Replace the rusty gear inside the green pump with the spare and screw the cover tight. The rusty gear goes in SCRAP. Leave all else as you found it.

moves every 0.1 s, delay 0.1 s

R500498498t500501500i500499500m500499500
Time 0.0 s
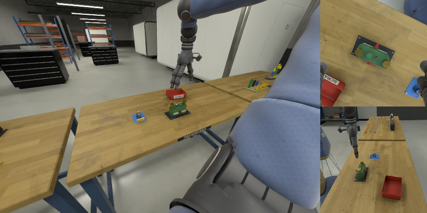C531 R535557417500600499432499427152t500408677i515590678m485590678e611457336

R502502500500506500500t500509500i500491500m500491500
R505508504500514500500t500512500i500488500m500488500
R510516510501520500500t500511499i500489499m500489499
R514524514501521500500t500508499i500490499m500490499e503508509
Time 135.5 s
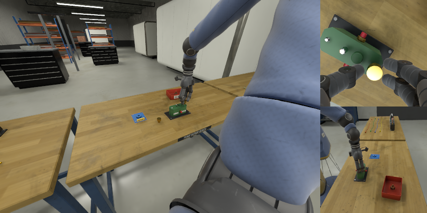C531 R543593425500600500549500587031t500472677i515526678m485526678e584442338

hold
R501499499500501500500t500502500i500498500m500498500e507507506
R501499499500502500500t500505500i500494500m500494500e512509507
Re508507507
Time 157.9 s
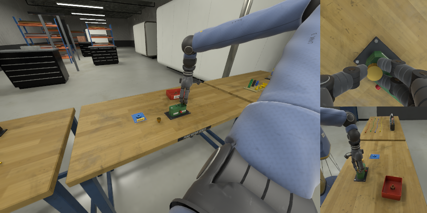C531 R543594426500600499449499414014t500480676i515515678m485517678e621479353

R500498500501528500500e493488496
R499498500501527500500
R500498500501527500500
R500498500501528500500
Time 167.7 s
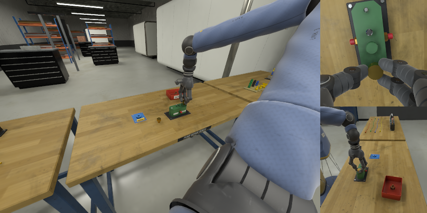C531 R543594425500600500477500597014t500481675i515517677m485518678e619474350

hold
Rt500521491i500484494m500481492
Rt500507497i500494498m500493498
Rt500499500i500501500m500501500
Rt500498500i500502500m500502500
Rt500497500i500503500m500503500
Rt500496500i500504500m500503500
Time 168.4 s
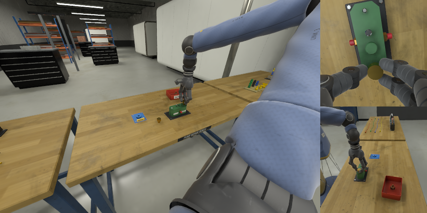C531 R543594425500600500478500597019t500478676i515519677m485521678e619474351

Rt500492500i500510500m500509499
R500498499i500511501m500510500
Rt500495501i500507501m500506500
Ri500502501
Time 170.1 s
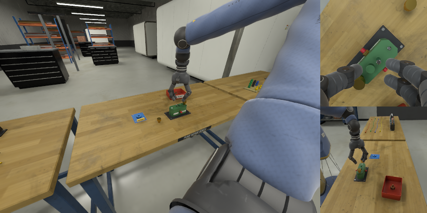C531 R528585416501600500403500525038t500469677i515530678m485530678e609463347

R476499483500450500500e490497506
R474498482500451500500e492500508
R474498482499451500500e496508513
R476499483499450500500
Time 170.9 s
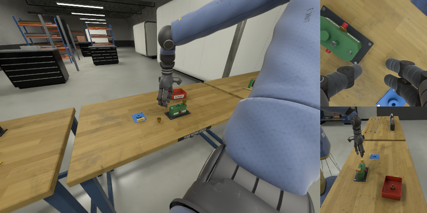C531 R507586402501600500467500405038t500469677i515530678m485530678e600462354

R479511485500450500500
R481515486500451500500
R486520489499451500500
R490523492499452501500
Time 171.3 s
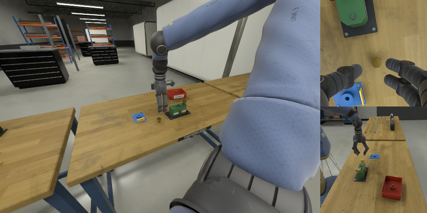C531 R499593397501600500540500408038t500469677i515530678m485530678e591460358

R495523495500459501500e504522522
R499518498500469501500e508524521
R500510499500483500500e505514512
Re501505504
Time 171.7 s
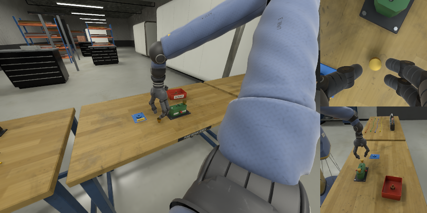C531 R498601396500600500577500436038t500469677i515530678m485530678e591466364

hold
hold
R501505498500500501500
R501512498
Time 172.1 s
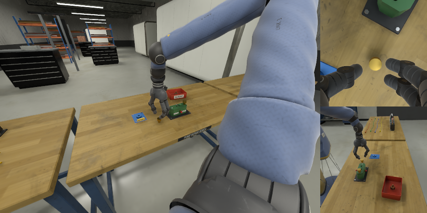C531 R498602396500600500578500437038t500469677i515530678m485530678e592466365

R500514498
R500512498
R500509498
R500507499
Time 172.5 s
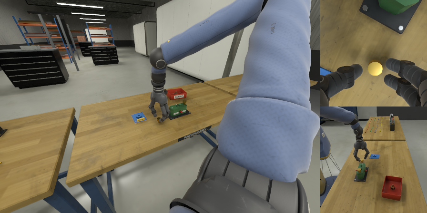C531 R498608395500600500578500437038t500469677i515530678m485530678e591469367

R500503499
hold
hold
Rt500505500i500496500m500496500
Ri500495500m500495500
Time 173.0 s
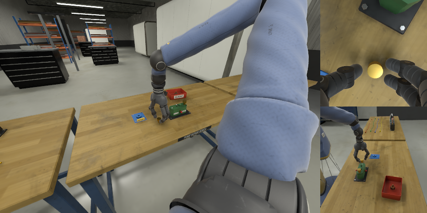C531 R498609395500600500578500437037t500470677i515529678m485530678e591470368

R500499499t500506500i500495500
Rt500505500i500495500m500495500
Rt500505500i500495500m500495500
Rt500505500i500495500m500495500
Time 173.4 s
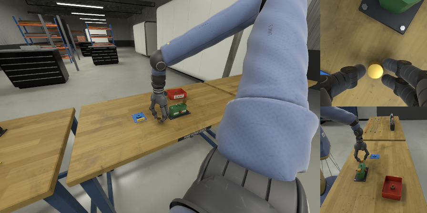C531 R498609395500600500578500437024t500477677i515523678m485524678e591470368

Rt500505500i500495500m500495500
Rt500501500i500498500m500495500
Rt500504498i500497499m500498499
Rt500510496i500493497m500494497
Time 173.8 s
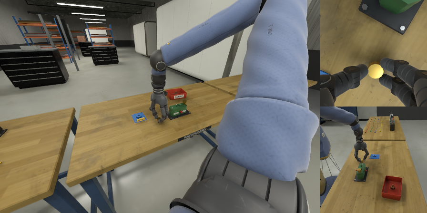C531 R498609395500600500578500437019t500479677i515521679m485520679e591470368

Rt500513495i500491497m500493497
Rt500511496
Rt500511496i500491497m500492498
hold
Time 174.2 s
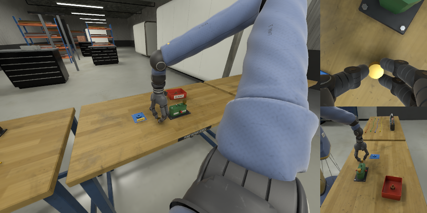C531 R498609395500600500578500437016t500481676i515520678m485520678e591470368

hold
hold
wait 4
R500497498
R500490498
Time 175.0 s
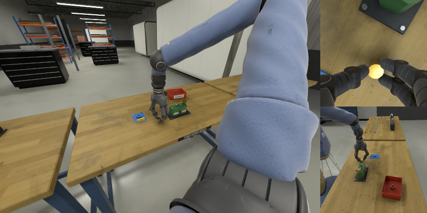C531 R498609395500600500578500437016t500481676i515520678m485520678e591470368

R500480498500497500500
R501469499500483500500
R503463501500468500500m500492497
R506463503501460499500t500513495i500489496m500491496
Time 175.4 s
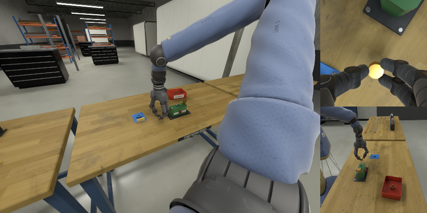C531 R498600395499600500587501451016t500481676i515520678m485520678e594464361

R509467506501458499500t500515494i500488496m500489496
R513473510500459499500
R518479514500460499500
R522485516500460499500i500487495e506491485
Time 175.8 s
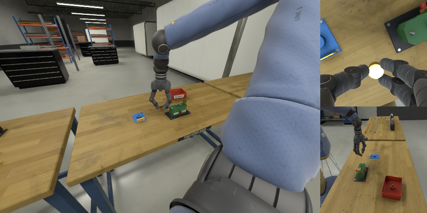C531 R503587400500600500599500510016t500481676i515520678m485519678e596458352

R524491518500459500500e505493488
R525497518500459499500
R525501518501459499500
R524504518501459499500
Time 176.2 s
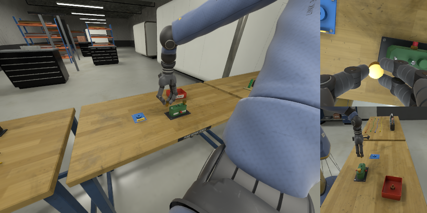C531 R513585408500600500576501565016t500481676i515519678m485519678e598455347

R519506514501464499500e506508504
R511509507500471499500e512518513
R505509502500481500500
hold
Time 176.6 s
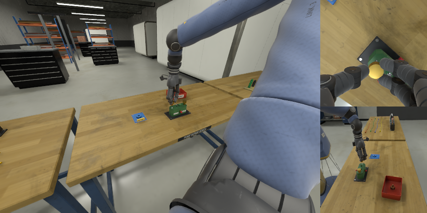C531 R520589413499600499536501593016t500481676i515519678m485519678e602459349

R500498498501499499500
R499497497501500499500
hold
R500501499500498500500
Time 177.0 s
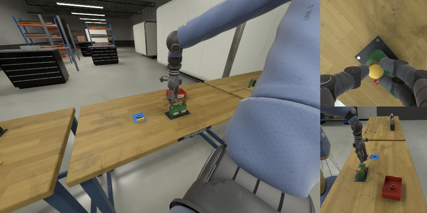C531 R520589413500600500533500594016t500481676i515519678m485519678e601459349

R501503499500494500500
R501503498500493500500
R500503497
R499502498
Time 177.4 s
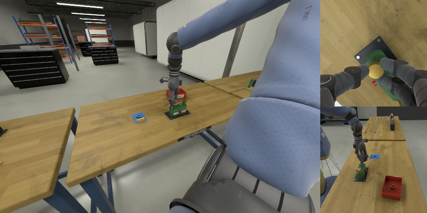C531 R520591413500600500526500597016t500481676i515519678m485519678e601459350

R499501499
R500500498500504500500
R500499498500511500500
R499499498500524500500
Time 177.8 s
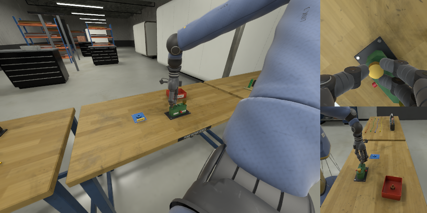C531 R520592413500600500530500595016t500481676i515519678m485519678e601460351

R499499499500538500500
R499499499500546501500
R499499499500549501500
R499499499500549500500
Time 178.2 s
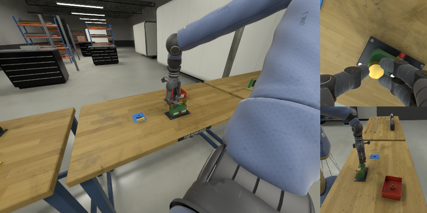C531 R519592413500600500577500564015t500481676i515520678m485519678e605465354

R499499499500549500500
R499499499500549500500
R500499499500549500500
R500500499500549500500
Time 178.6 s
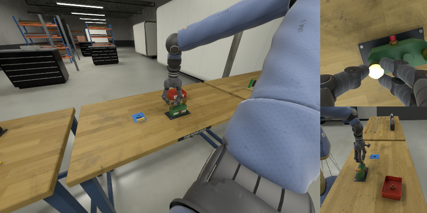C531 R519592414500600500600500496015t500481676i515519678m485519678e607470357

R500499499501549501500
R501499499501549501500
R501500499500549500500
R501499498500549500500
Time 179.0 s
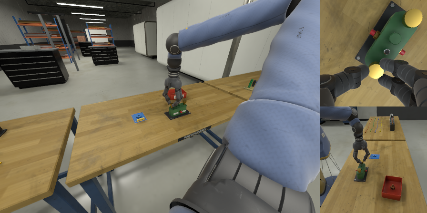C531 R519592415500600501572501430015t500481676i515519678m485519677e610475359

R501499498500549500500
R501500498500549501500
R501500498500549501500
R501499498500549500500
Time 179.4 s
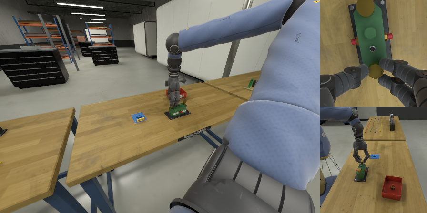C531 R520592415500600500507500400015t500481676i515519677m485519677e613480362

R501500498500549500500
R501500497500549500500
R501500497500549500500
R501500497500548500500e498494497
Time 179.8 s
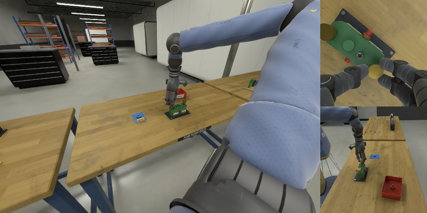C531 R520592415500600500438500421015t500481676i515519677m485519677e615485364

R501500497500546500500e497489494
R501499496500546500500
R501500497500547501500
R500500496500547501500
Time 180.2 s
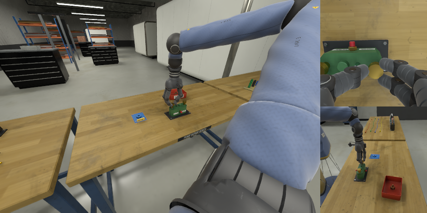C531 R521592415500600500402500480015t500481676i515519677m485519677e615483363

R500499496500546500500e502506503
R500500496500546500500e495489496
R499499496500547500500e497491496
R499498496500548500500e502504502
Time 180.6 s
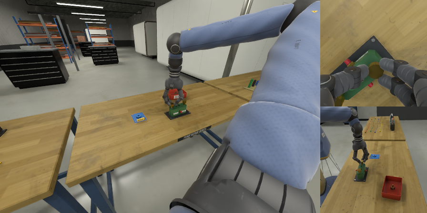C531 R521592414500600500412500547015t500481676i515519678m485519678e614481362

R499498497500549501500e505512505
R499498497501549501500
R499497497500549500500
R499496497500543500500
